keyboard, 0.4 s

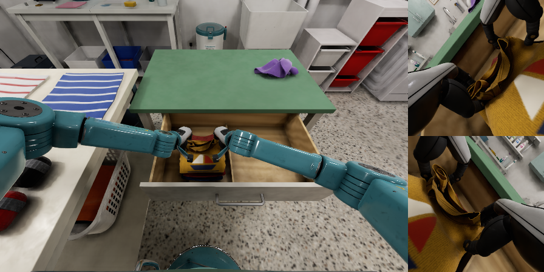R 68 551 387, 0 99 14, -31 -13 94, 36, tips 16 23 123, 21 72 124, 4 76 124. L -77 554 388, 0 99 14, -30 13 -94, 14, tips 16 -35 121, 21 -61 123, 5 -69 124. Base. Head 0 52. Camera 1286, 0 78 62, 100 0 0

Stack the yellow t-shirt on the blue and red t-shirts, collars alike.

R> a1 r1 w4 x1 thumb 1 -2 1 index 0 -1 1 middle 0 -2 1 L> d1 r1 w5 z6 thumb 0 4 2 index 0 -2 1 middle 0 1 0
